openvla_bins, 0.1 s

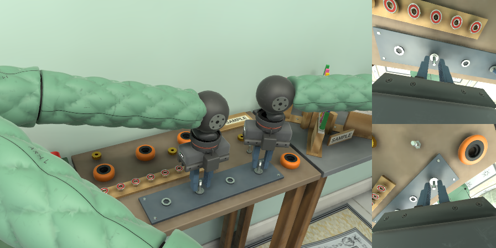R 195 102 965, -5 82 58, 100 7 -1, 18. L 35 144 893, -5 82 57, 90 -21 38, 24. Camera 667, 6 -82 -57

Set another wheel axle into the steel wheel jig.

128 128 128 128 128 128 56 128 128 128 128 128 128 56
